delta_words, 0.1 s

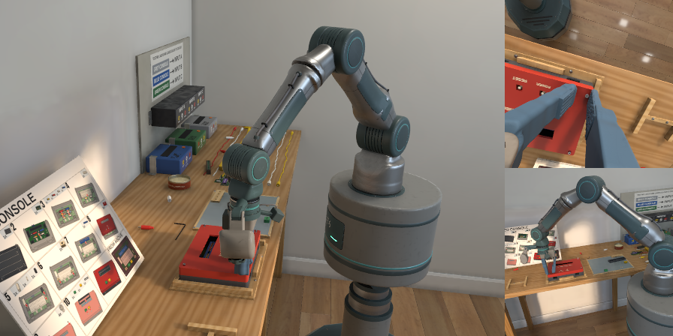R 1 604 978, 0 100 0, -16 0 -99, 22. Base. Camera 660, 1 35 94, 100 -4 0

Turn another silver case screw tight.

R right 18 near 2 tipaway 0 B500500500
